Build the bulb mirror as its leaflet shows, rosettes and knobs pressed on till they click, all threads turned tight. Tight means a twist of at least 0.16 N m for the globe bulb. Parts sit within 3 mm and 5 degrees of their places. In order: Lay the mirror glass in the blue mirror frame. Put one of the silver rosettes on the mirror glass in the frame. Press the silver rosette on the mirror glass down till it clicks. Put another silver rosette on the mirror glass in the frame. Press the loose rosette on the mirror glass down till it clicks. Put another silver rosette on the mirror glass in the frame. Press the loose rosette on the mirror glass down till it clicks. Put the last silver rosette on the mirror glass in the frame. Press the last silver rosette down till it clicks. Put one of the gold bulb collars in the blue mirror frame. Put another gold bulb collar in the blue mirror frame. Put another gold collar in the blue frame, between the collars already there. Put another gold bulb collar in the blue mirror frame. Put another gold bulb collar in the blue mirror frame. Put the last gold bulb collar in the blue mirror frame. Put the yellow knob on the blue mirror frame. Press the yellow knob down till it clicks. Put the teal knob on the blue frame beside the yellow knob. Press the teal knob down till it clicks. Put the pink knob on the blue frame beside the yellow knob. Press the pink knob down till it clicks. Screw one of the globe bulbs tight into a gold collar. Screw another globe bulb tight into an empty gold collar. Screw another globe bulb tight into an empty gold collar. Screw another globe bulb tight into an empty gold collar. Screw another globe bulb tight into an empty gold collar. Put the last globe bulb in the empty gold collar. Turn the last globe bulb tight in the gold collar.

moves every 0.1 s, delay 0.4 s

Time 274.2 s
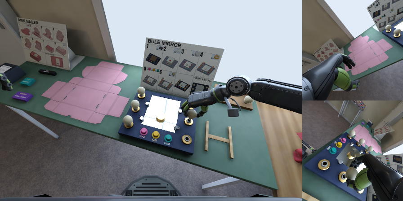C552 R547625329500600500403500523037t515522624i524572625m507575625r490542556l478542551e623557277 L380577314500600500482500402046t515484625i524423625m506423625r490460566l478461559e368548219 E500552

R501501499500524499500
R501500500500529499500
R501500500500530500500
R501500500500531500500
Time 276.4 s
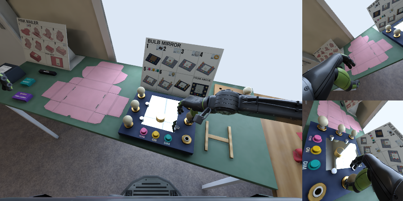C552 R540629330500600500439500580048t516513624i524576625m506576625r490542556l478542551e622561278 L380577314500600500482500402046t515484625i524423625m506423625r490460566l478461559e368548219 E500552

R517500517m499497500l500500501
R519500513r500500502l501500502
R520500509t500499500m499495499
R522500503m499496499
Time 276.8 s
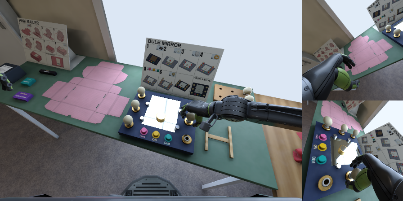C552 R545629327500600500439500579046t515517624i524577625m507580625r490540559l478541552e626560273 L380577314500600500482500402046t515484625i524423625m506423625r490460566l478461559e368548219 E500552

R521500501i498495500m500499500r500501501l500500502
R501500513i498492499m500501500
R480500526i499490499e484501533
R479500512i500497499r500500501
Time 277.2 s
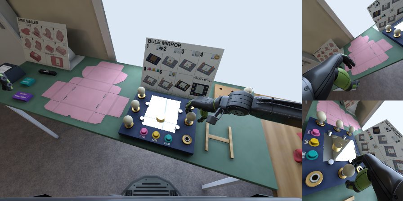C552 R552629330500600500439500579048t515517624i525583626m506576625r490540560l478540554e627559270 L380577314500600500482500402046t515484625i524423625m506423625r490460566l478461559e368548219 E500552

R488499490i501501500r500500502l500500502
R489499480
R483499482t504501501r500500502
R478499492t505503501l501499501
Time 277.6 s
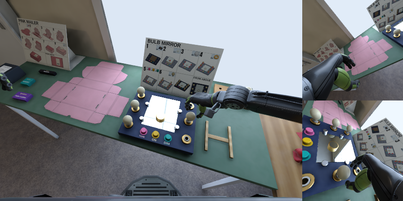C552 R549629337500600500439500579045t515516624i523575625m506576625r490541561l478541555e624559274 L380576314500600500482500402046t515484625i524423625m506423625r490460566l478461559e368548219 E500552

R480499498t505505500
R494499482t504508500
R510499466t502508500
R514499482t499502500r500500501l500500501
